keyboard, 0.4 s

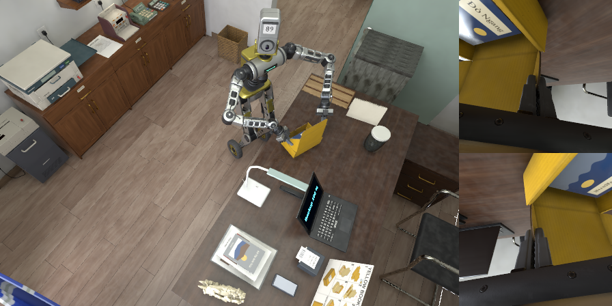R 424 1627 1041, 70 64 -32, 38 5 92, 2. L 665 1627 1188, -3 64 -77, 100 -4 -8, 2. Base. Camera 2540, 0 86 51, 100 0 0

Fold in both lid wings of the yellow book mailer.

R> d10 f6 w21 k2 e21 l4 x2 L> a24 f5 w1 k4 q20 x2
